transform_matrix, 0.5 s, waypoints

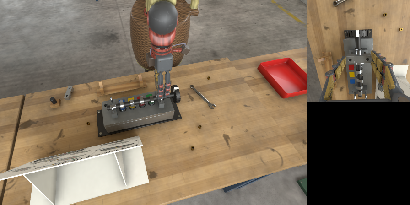R 574 67 175, 1 0 -100, 92 38 1, 71. Base. Camera 1027 107 705, -57 -8 -82, -14 99 -1
matrix: -0.381 0.925 0.006 0.574 0.925 0.381 -0.001 0.067 -0.003 0.005 -1.000 0.175; gripper: 0.071
base: 0.000 0.000 0.000

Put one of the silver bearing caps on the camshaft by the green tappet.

matrix: -0.381 0.924 0.009 0.574 0.924 0.381 -0.001 0.067 -0.004 0.008 -1.000 0.172; gripper: 0.058
